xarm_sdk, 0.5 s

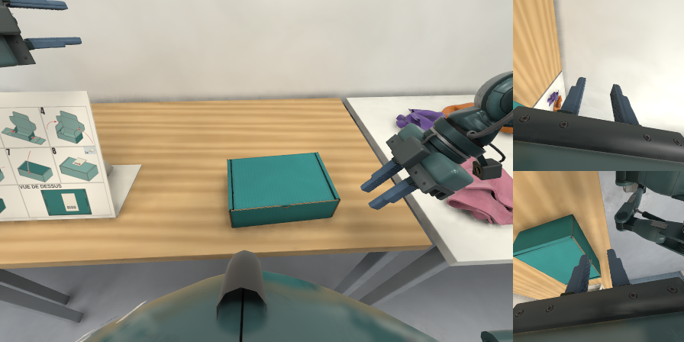R 334 -228 167, 0 47 -89, -100 1 0, 28. L 569 311 383, 82 -54 -19, 25 4 97, 40. Base. Head -3 47. Camera 109 -4 476, 69 -3 -73, -5 -100 0
right.set_servo_cartesian([333.5, -227.6, 167.2, 179.9, 27.7, -90.3])
right.set_gripper_position(215)
left.set_servo_cartesian([568.8, 310.9, 383.3, 101.3, 9.8, 58.8])
left.set_gripper_position(307)
base.move(0.0, 0.0, 0.0)
head.move(-2.8, 46.5)

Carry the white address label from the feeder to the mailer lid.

right.set_servo_cartesian([333.4, -227.3, 167.3, 179.9, 27.7, -90.3])
left.set_servo_cartesian([568.7, 311.1, 383.3, 101.3, 9.8, 58.8])
base.move(8.2, 69.5, -0.9)
head.move(-2.9, 46.5)
